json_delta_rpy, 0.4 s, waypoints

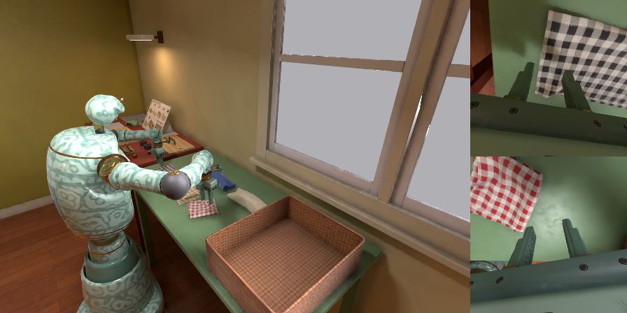R 416 -342 128, 4 -1 -100, 26 -96 2, 41. L 450 326 43, 0 -2 -100, 0 -100 2, 43. Base. Camera -77 -1209 819, 55 72 -43, 79 -61 0

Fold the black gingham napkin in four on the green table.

{"right": {"position": {"x": 0.0, "y": 0.1, "z": 0.0}}, "left": {"position": {"x": 1.2, "y": -3.6, "z": -30.3}}}
